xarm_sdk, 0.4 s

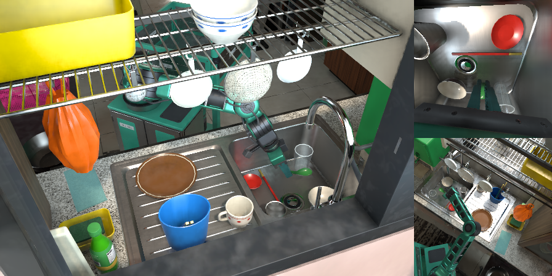R 411 678 779, -26 36 -89, -81 -58 0, 11. Camera 1413 881 1835, -66 -35 -66, -45 89 -3
arm.set_servo_cartesian([410.9, 678.1, 778.8, 180.0, 26.7, -54.3])
arm.set_gripper_position(72)

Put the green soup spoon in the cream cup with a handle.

arm.set_servo_cartesian([414.9, 672.8, 803.7, 179.9, 26.6, -54.2])
arm.set_gripper_position(3)
